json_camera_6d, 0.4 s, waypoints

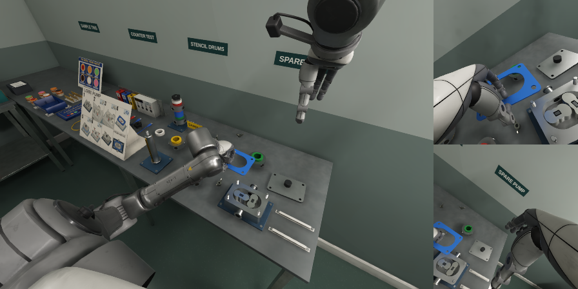R 201 -94 426, 0 75 66, 52 -56 64, 104, tips 9 -10 133, 25 112 135, 7 113 135, -11 113 131. L 43 85 744, 11 74 66, -51 61 -60, 5, tips 17 -37 123, 19 -67 124, 7 -49 67, -11 -46 61. Base. Head 31 41. Camera 720, 0 -75 -66
{"right": {"position": [0.201, -0.094, 0.426], "rotation": [-0.853, -0.343, 0.393, 0.522, -0.563, 0.641], "gripper": 0.104, "thumb": [0.009, -0.010, 0.133], "index": [0.025, 0.112, 0.135], "middle": [0.007, 0.113, 0.135], "ring": [-0.011, 0.113, 0.131]}, "left": {"position": [0.043, 0.085, 0.744], "rotation": [0.850, 0.275, -0.449, -0.515, 0.611, -0.602], "gripper": 0.005, "thumb": [0.017, -0.037, 0.123], "index": [0.019, -0.067, 0.124], "middle": [0.007, -0.049, 0.067], "ring": [-0.011, -0.046, 0.061]}, "base": [0.000, 0.000, 0.000], "head": [0.549, 0.719]}

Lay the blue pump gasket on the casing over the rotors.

{"right": {"position": [0.201, -0.094, 0.426], "rotation": [-0.853, -0.343, 0.393, 0.522, -0.563, 0.641], "gripper": 0.104, "thumb": [0.009, -0.010, 0.133], "index": [0.025, 0.112, 0.135], "middle": [0.007, 0.113, 0.135], "ring": [-0.011, 0.113, 0.131]}, "left": {"position": [0.093, 0.194, 0.694], "rotation": [0.850, 0.264, -0.456, -0.510, 0.627, -0.589], "gripper": 0.000, "thumb": [0.018, -0.050, 0.118], "index": [0.020, -0.053, 0.118], "middle": [0.007, -0.049, 0.067], "ring": [-0.011, -0.046, 0.061]}, "base": [0.000, 0.000, 0.000], "head": [0.549, 0.719]}
